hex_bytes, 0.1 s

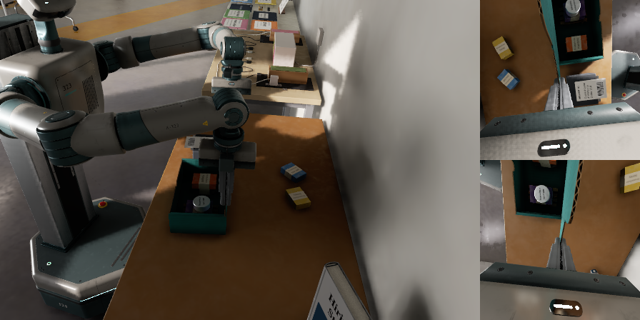R -3 597 645, 0 100 0, 100 0 -4, 2. L -2 607 1021, 0 97 -24, -100 0 -1, 2. Base. Camera 787, 3 59 81, 100 -5 0

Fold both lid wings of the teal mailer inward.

8057BD8008017F2936FF680384E80184A8006DDFFF800800800
